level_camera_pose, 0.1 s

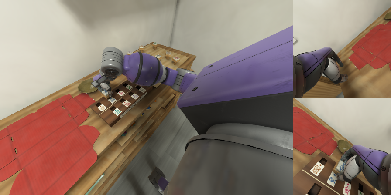R -204 365 339, 0 100 0, -82 0 58, 37, tips 15 21 124, 24 73 125, 7 72 126, -10 43 56. L -577 277 -82, 0 100 0, 65 0 -76, 17, tips 15 -24 124, 16 -69 126, 7 -43 74, -10 -40 66. Base. Head -51 50. Camera 1230, 0 77 64, 100 0 0
R449591335500600500418500558037t500500500i500500500m500500500r500500500 L356569230500600500565500424017t500500500i500500500m500500500r500500500 B500500500 E500500

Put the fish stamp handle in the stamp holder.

R449593335500600500418500558022t501519495i499489498m500490497 Li500501500
